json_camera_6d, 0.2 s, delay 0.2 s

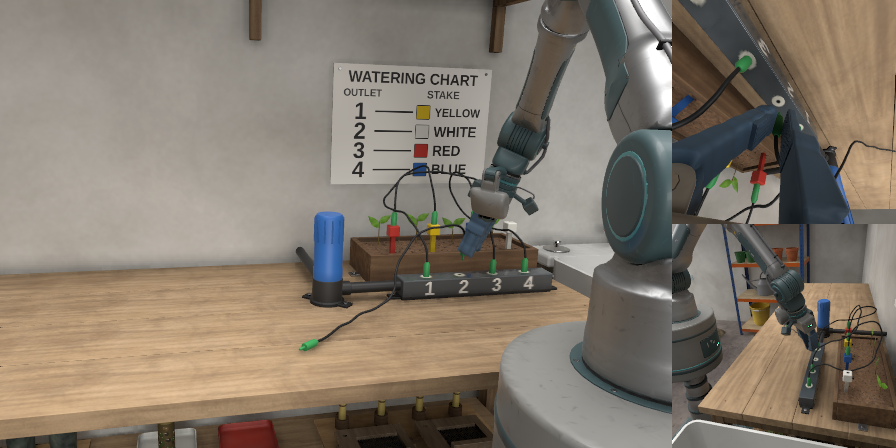R 268 50 1198, -34 87 35, -53 13 -84, 11. Base. Camera 405, 3 -98 -22
{"arm": {"position": [0.268, 0.050, 1.198], "rotation": [0.776, 0.473, -0.416, -0.530, 0.133, -0.838], "gripper": 0.011}, "base": [0.000, 0.000, 0.000]}

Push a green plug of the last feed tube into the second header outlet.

{"arm": {"position": [0.268, 0.050, 1.198], "rotation": [0.776, 0.474, -0.416, -0.529, 0.132, -0.838], "gripper": 0.000}, "base": [0.000, 0.000, 0.000]}
